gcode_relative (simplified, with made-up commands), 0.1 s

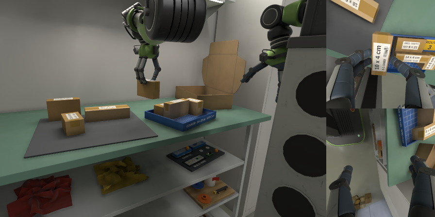R 174 -224 179, 34 0 -94, 94 0 34, 126, tips 0 -75 146, 12 74 147, -12 74 147. L 471 86 183, 0 1 -100, 25 -97 -1, 35, tips 0 26 145, 12 -26 147, -12 -26 146. Base. Camera -221 439 277, 82 -51 -27, -52 -85 4

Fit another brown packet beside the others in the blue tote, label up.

T2 G91 G1 X-1.8 Y-7.9 Z-2.7 A0.0 B0.0 C0.3 S19.7
